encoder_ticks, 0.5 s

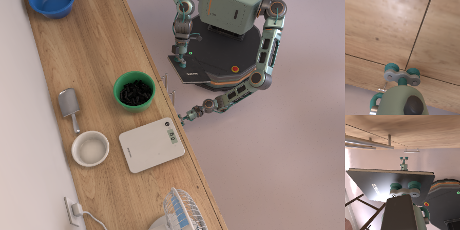R joints 153 14 43 113 35 -17 40, 543 -87 688, 47 15 -87, -44 -81 -38, 0. L joints 66 14 56 65 -39 16 86, 686 -25 344, 75 -65 -12, -65 -76 0, 40. Torso joints 216. Camera 1375 213 2018, -39 -15 -91, -40 92 1
3784,2205,2540,3338,2445,1859,2503,0,2803,2203,2687,2782,1607,2226,3028,40,216

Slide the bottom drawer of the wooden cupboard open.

3788,2213,2540,3337,2440,1857,2501,0,2808,2207,2689,2793,1610,2230,3026,40,165
